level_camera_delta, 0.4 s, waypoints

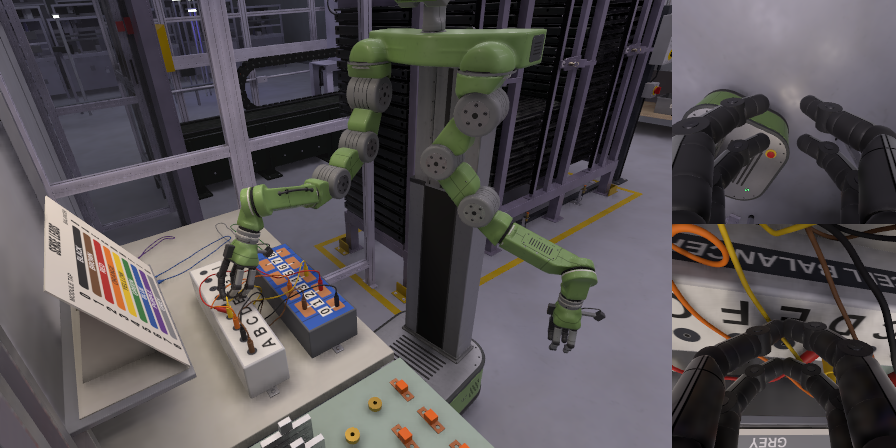R -309 643 804, -34 87 -34, 70 0 -71, 0, tips 18 -5 146, 18 5 146, -18 4 146, -18 -6 146. L 606 917 853, 0 100 0, -35 0 -94, 24, tips 18 20 146, 18 -20 147, -18 -20 147, -18 20 147. Base. Camera 1586, -3 49 87, 100 6 0

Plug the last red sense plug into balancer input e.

R500511502500500500500t500516491i500477487m500478487r500521488 L499499500500500500499i500500500m500500500r500500500 B500501500
